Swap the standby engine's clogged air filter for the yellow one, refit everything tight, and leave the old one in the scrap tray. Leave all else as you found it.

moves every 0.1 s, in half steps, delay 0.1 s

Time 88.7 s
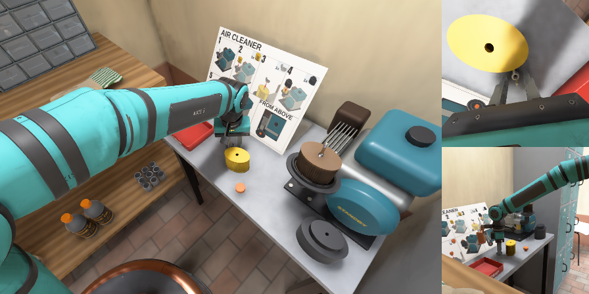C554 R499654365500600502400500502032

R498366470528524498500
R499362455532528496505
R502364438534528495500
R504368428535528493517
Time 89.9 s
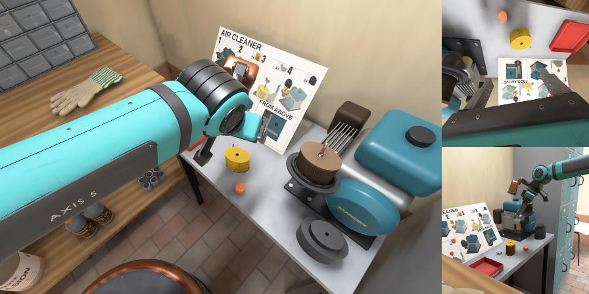C554 R507599330524584548411499546096

R571418388529528480500
R588430392529530480500
R604442399528530478500
R616466417526530478500
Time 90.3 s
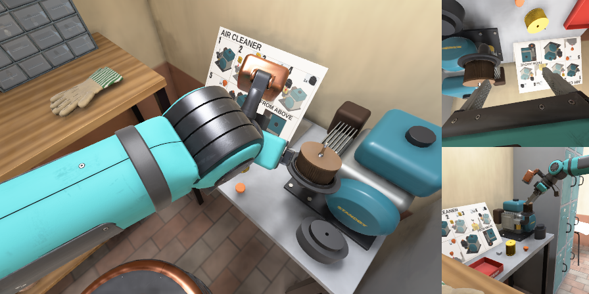C554 R520587314539573556419499559106

R621492443524528477500
R608516470518524480500
R584530491513520483500
R554530503508514488500
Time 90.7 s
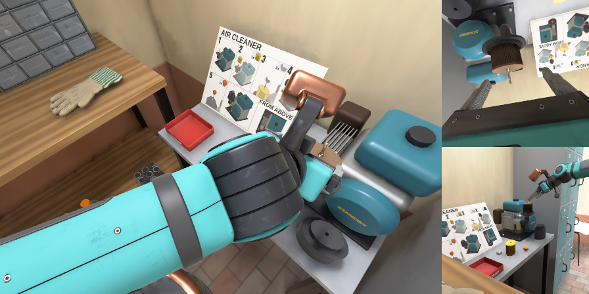C554 R537588307554562557427499569106

R527522505505508493500
hold
R502502502
hold
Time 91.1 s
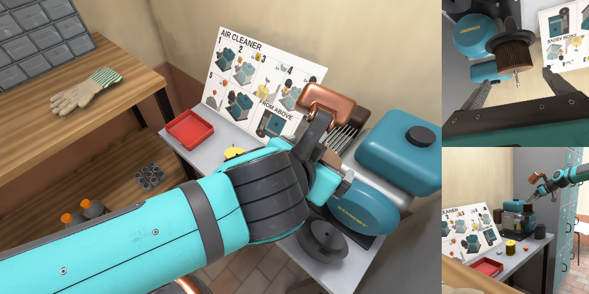C554 R540591308557559557430500571106

hold
hold
R506512507
R513526514500500500495
R520540520
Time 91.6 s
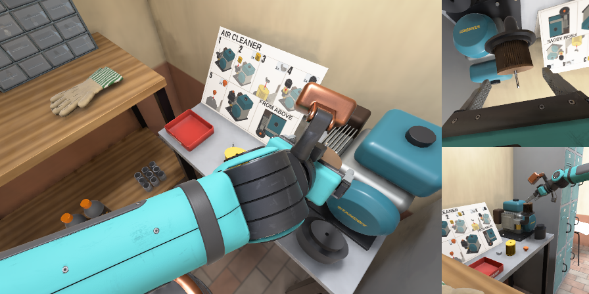C554 R541591309557559557430500571106

R523544522500500500496
R520542520
R518536519
R511526514
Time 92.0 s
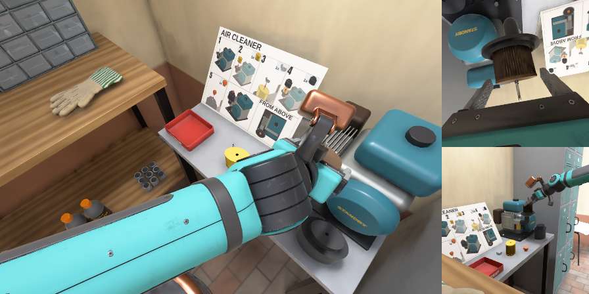C554 R544598312557559557430500571097

R506512507
hold
R500498500502500500474
hold
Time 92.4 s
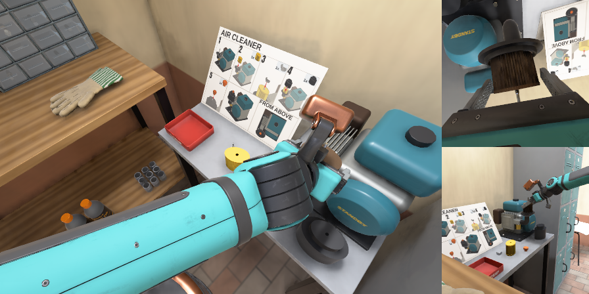C554 R545601314557559557430500571097

hold
R498498498
hold
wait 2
R498480498
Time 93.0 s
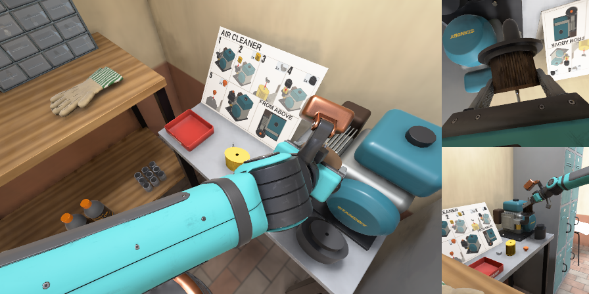C554 R545601314558559557430500571083

R498458498
R500428498
R498406498
R498392498
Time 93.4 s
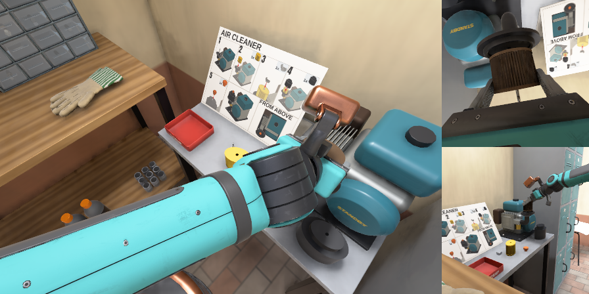C554 R546593314557559557430499571083

R498386498
R496384501500498498500
R493390506
R477408519500496498500
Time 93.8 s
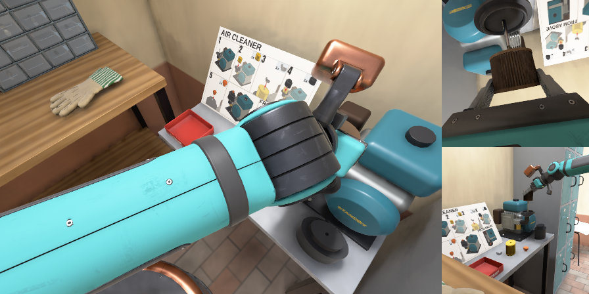C554 R545576314557559557429500571083

R457432537500496500500
R429464561500494500500
R408494582500494500500
R394520593502492500500
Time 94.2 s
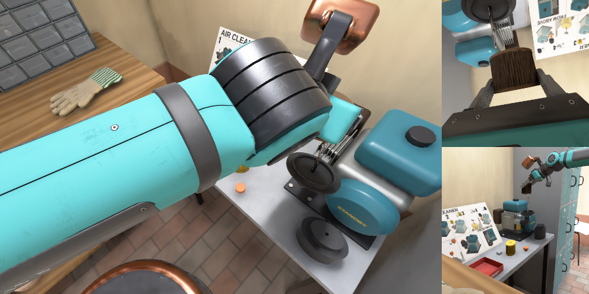C554 R537568321556559558428500569083

R389536598502490500500
R389548598502490500500
R391556597500490500500
R393562595500490502500
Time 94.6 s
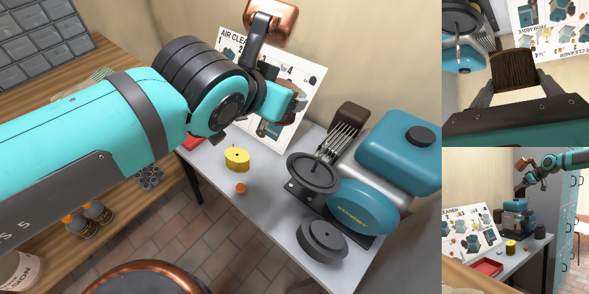C554 R520575336554558561425501566083

R392568593500490502500
R394572593500490502500
R396574592500490500500
R396578592500490500500
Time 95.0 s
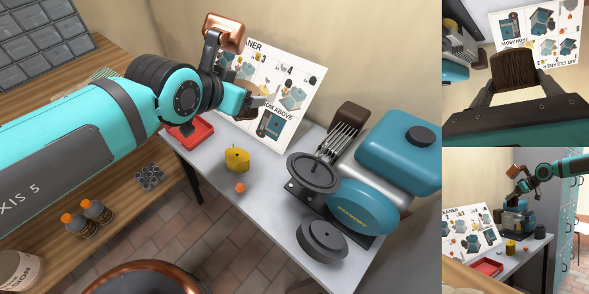C554 R504585351551559563422500563083

R398580590502490500500
R397582588502490502500
R399584586502490502500
R401588585500490502500
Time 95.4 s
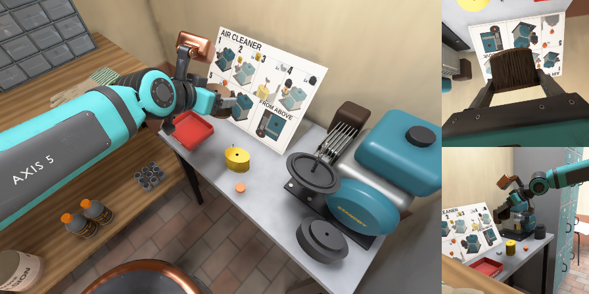C554 R488598364548558566419500559083

R405592584500490502500
R406596582500490500500
R408600582500490500500
R411604577500490500500
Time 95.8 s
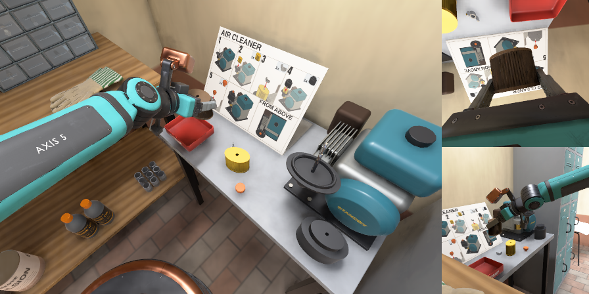C554 R474612377545558568417501555083

R415608574500490502500
R425612564500490502500
R437610553500492502500
R456594535500494500500
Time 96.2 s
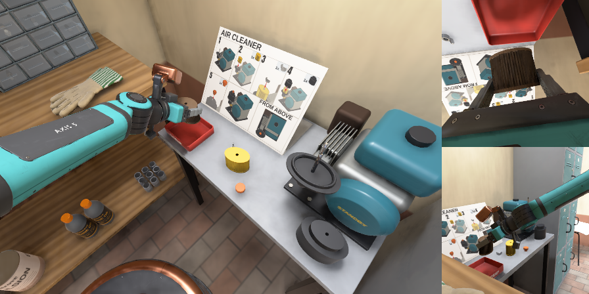C554 R462629388542559570414500551083

R473572520500494500500
R487542507
hold
hold
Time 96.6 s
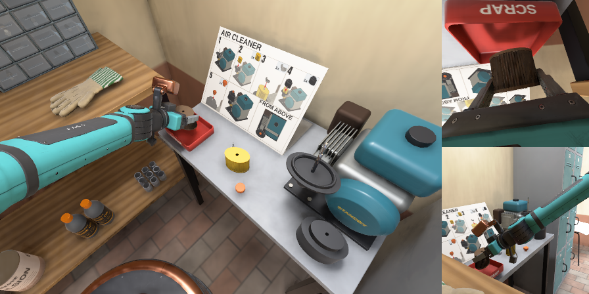C554 R458639391540559571413500549083

R500500498
hold
hold
R502508498
R500520498
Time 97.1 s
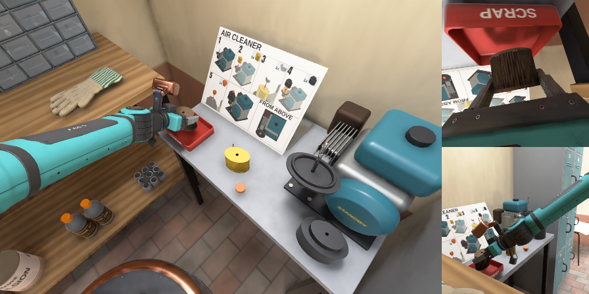C554 R458639391540559571413500549083

R500534498500502502500
R500540498
R500540498
R500536498
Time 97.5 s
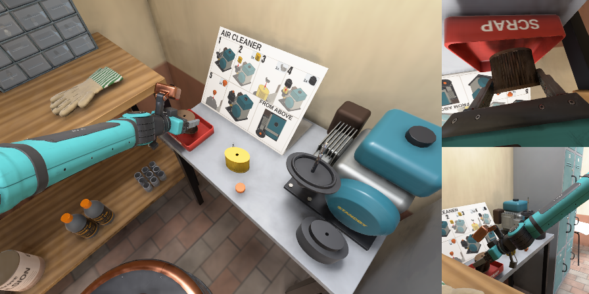C554 R458645391540559570413500550083

R500528498
R500520498
R502512498
hold
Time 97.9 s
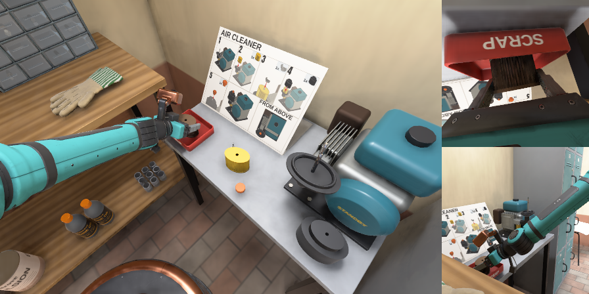C554 R458650391540559570413500550083

hold
R500500498
hold
hold
R500496498
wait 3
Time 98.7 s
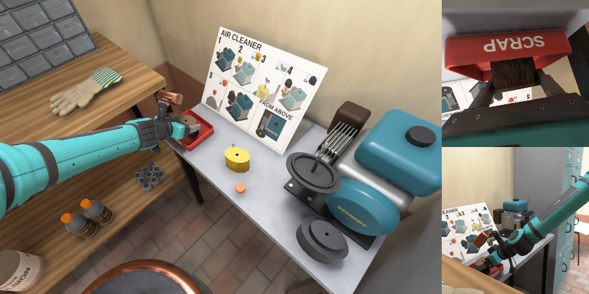C554 R458650391540559570413500550083

R500498498500500500517
hold
hold
hold
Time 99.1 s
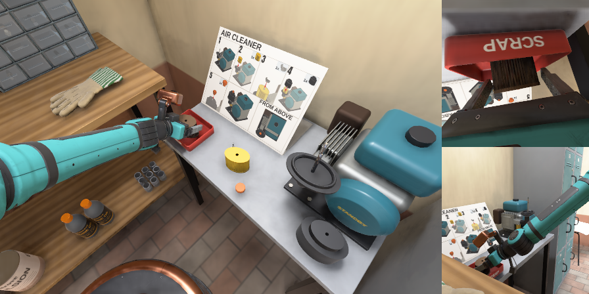C554 R458650391540559570413500550100

R499492494
R495480487
R489458476
R480430459500498500500
R472406444
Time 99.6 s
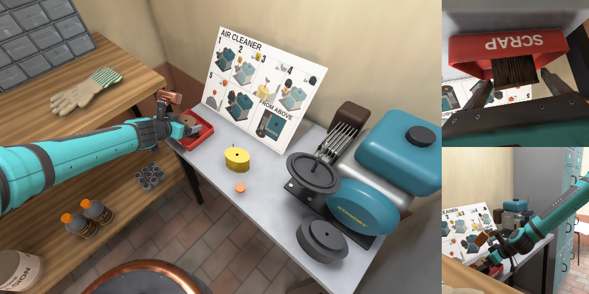C554 R457647389540559570413500550100

R472388432500496500500
R474380424
R479378416
R486382409500496500500
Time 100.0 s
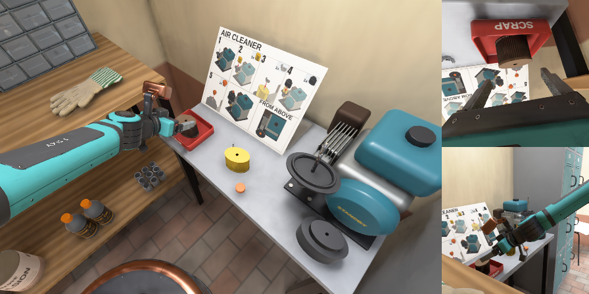C554 R453630379539559571412500548100

R494386401498496500500
R507394394498496500503
R523402389
R538416386498496502500
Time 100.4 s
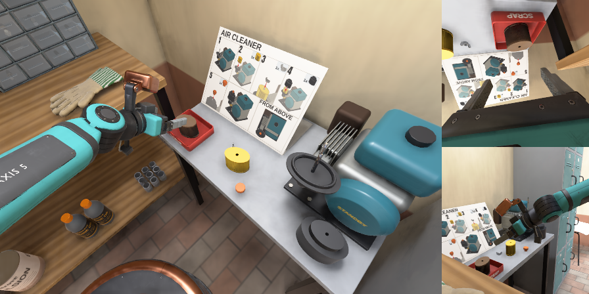C554 R453613364538559571412500547103

R556436383
R573460385
R589488394500496500500
R602514408500496500503
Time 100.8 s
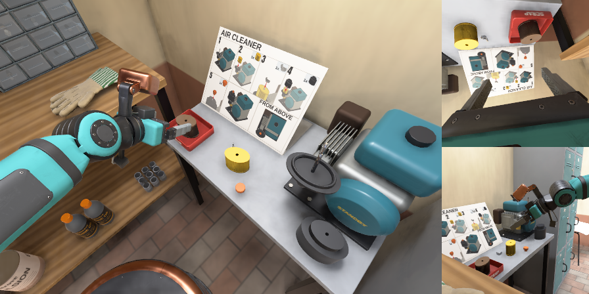C554 R462604346536560571411499545103

R609542425
R613566445498498498500
R612586467
R605602487498498498500
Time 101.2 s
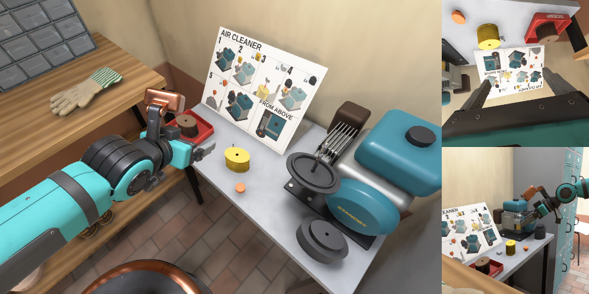C554 R479610335534560572410499543106

R598612509
R584616524498498500500
R571616537
R555604542
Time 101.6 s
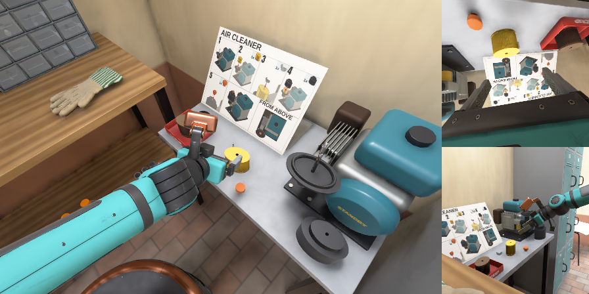C554 R493627337533561572409499542106

R538584539
R524558530
R512532518
hold
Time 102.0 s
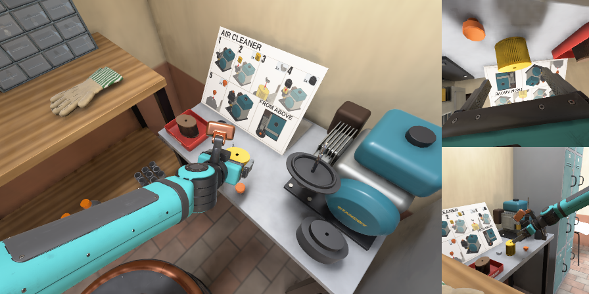C554 R500640343533561572409499542106

R500502502500498500500
hold
hold
hold
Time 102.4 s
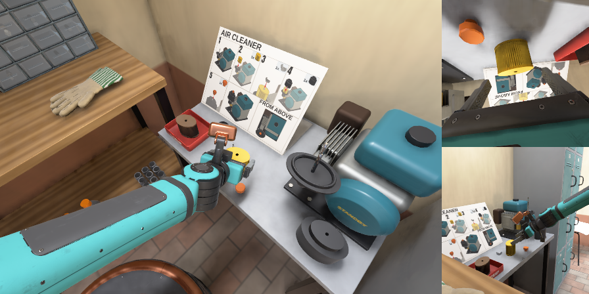C554 R500641344532561572409499541106

R504512509502498498500
R508526519502494498496
R512538528502494498500
R512542530502494498494
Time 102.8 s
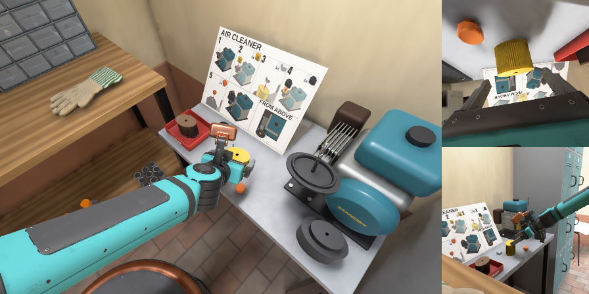C554 R501643345531561573408500540102

R512540528
R509536525
R507524517
hold
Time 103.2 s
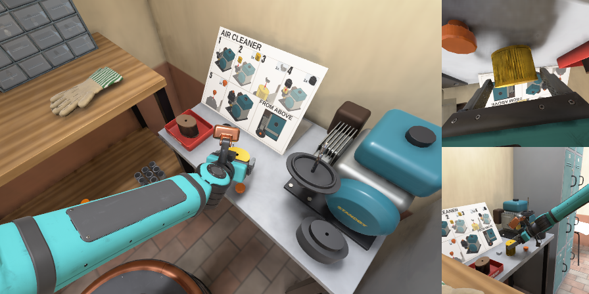C554 R503650350530560574407500538097

hold
R500500500500500500474
hold
hold
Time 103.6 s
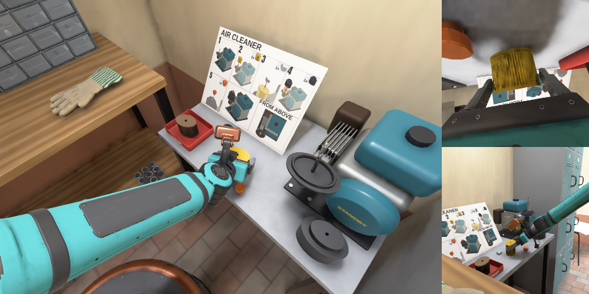C554 R503651351530560574407500538083

hold
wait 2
R498478498
R498456498
R500420498
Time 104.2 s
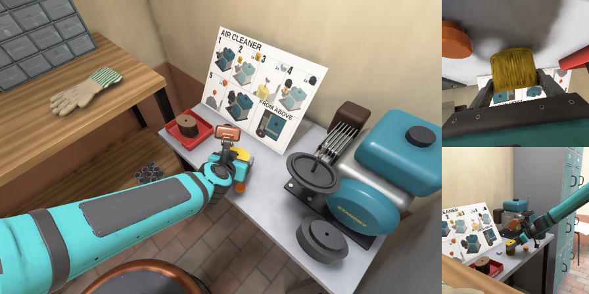C554 R503649351530560574407500538083

R501392496
R507366493
R510352490
R515344485500504500500
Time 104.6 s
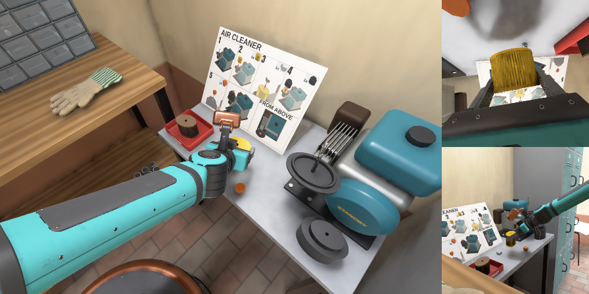C554 R504631350530560574407500537083

R522344479500510500500
R529344472500516500500
R536346464500520500500
R543350459502522500500
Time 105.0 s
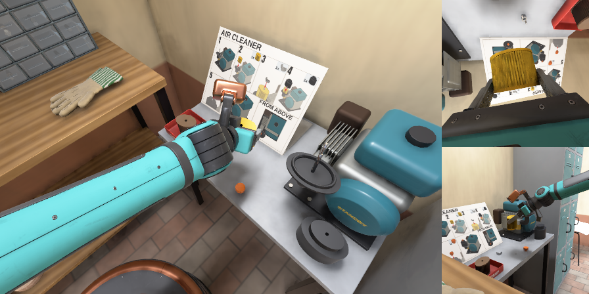C554 R508607347534561572410500543083

R551354451502522500500
R560360445502522500500
R569368437500522498500
R575378428500524498500
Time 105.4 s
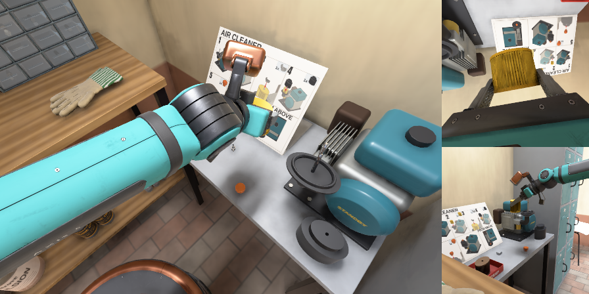C554 R516586339542560568415499553083

R584388420500524498500
R594406410500524498500
R601424404500522500500
R603454404500522500500
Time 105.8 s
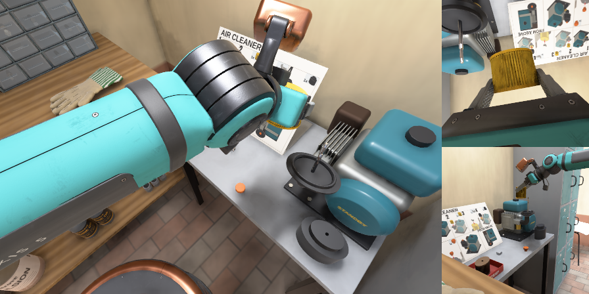C554 R530570327550560562422500563083

R599480407500520500500
R577510427500516498500
R551526451500512498500
R525528474
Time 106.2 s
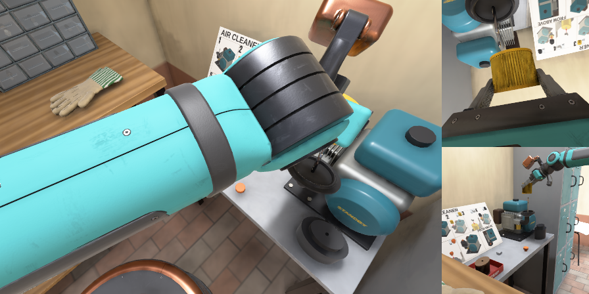C554 R544569315555560558428499570083

hold
R501508496
hold
hold
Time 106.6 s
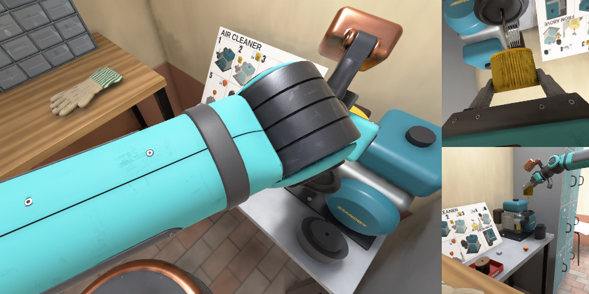C554 R545572314557560556429500571083

hold
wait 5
R496512499
R495526497
R495542497502500498500
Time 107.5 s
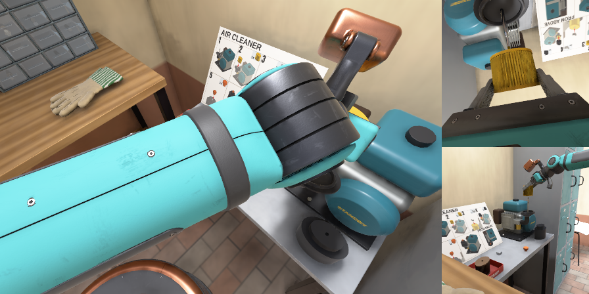C554 R545573314557560556429500571083

R497548496
R498554498
R498554498500500500500
R498556498
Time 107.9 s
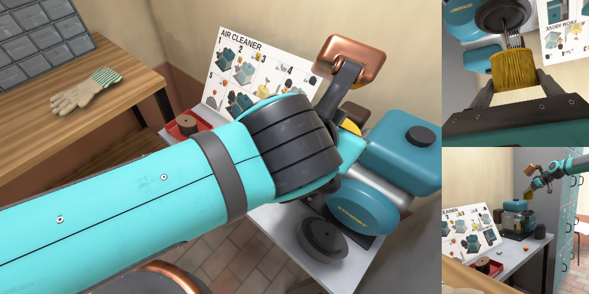C554 R545580313557559557429500571083

R498554498
R498554498
R498554498
R498552498
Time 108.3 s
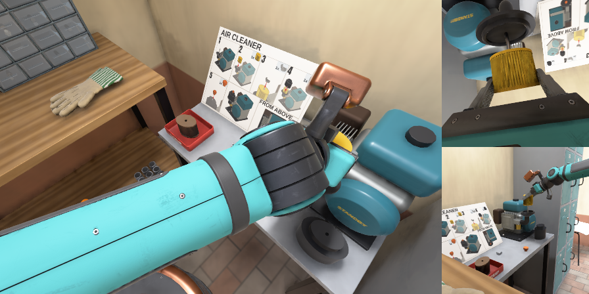C554 R545589314557559557429500571083

R498550498
R498542498
R498534498
R498526498
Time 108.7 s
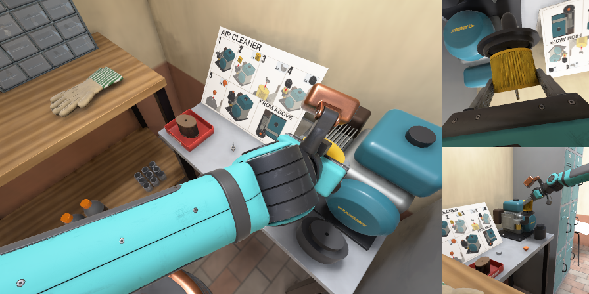C554 R545597313557559557429500571083

R498522498
R498516498
hold
hold
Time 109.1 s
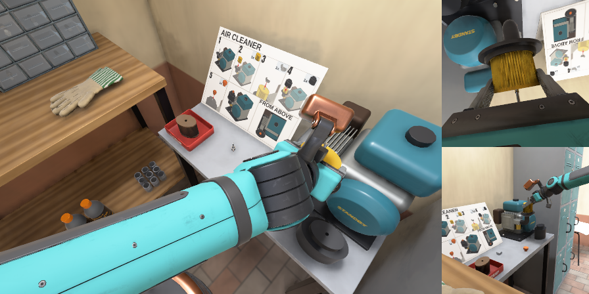C554 R545601313557559557429500571083

hold
R498498498
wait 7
R498498498500500500517
hold
hold
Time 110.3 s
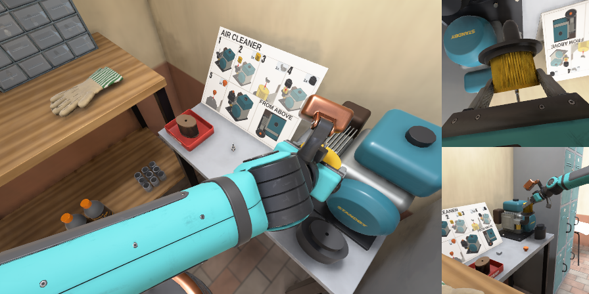C554 R545601313557560557429500571100

hold
R498494498
R492482491
R483466485498498502500
R466438472495494505500
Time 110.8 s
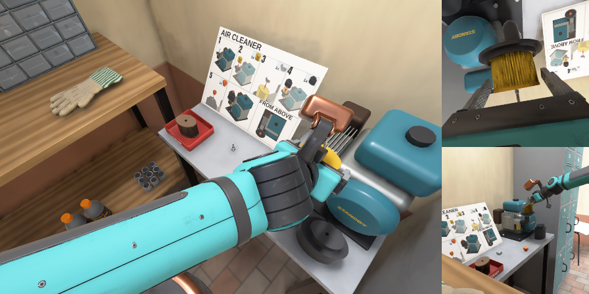C554 R545600313557560557429500571100

R450414465488486511500
R435396460485482515500
R424390466479478518500
R411398481479478518500
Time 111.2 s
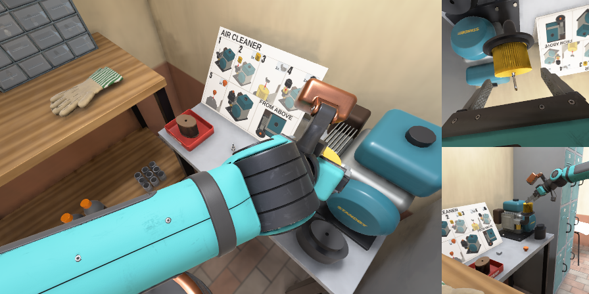C554 R537587308550566557425500566100

R403416503479478517492
R401452534479478517500
R404490562479478517490
R415532586477476517500
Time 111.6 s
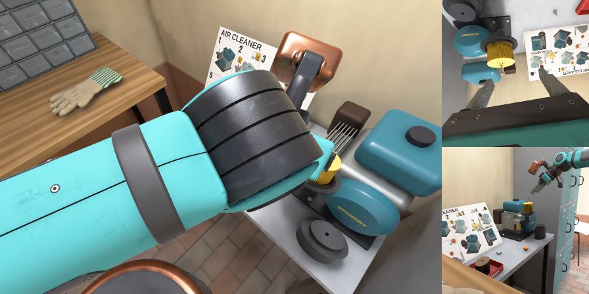C554 R523576309537576554418500557083

R426560599475476515488
R437580602475476515500
R445594603475474515489
R453602601475474515500
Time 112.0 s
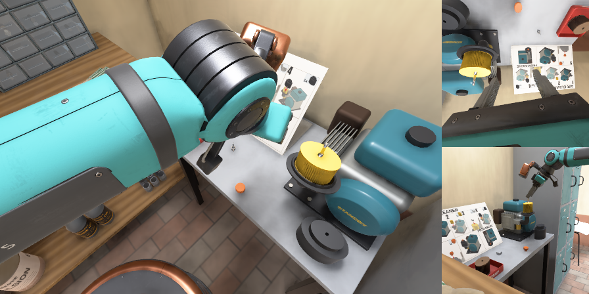C554 R512584323525585546411501546060

R459606598474474513489
R464610597474476511500
R468612592474476511489
R471616589473476509500
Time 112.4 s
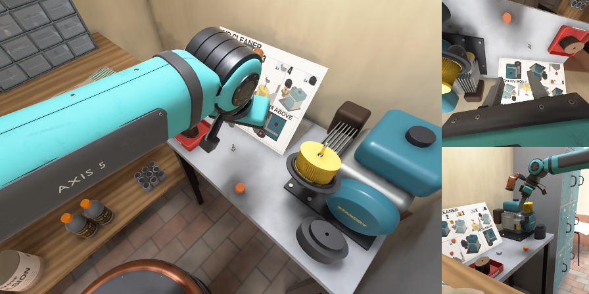C554 R506601338514592536406501534038

R472616585473474509500
R476618582471474508500
R479620580471476508500
R482624575471476506500
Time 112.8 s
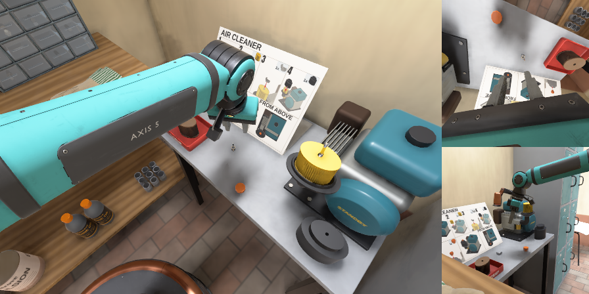C554 R501619352506597523402501521037

R483626569473476506497
R487624558474476503500
R489616547476478503500
R494596530480484502500
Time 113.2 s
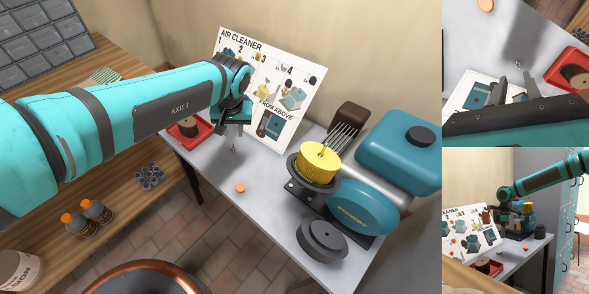C554 R499639362501600508400501508034

R495570517486488503500
R497542507
hold
hold
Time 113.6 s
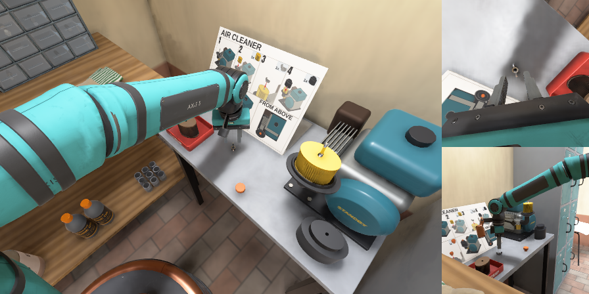C554 R498650366500600500400500502034

hold
hold
R502510498
R502524498500500498497
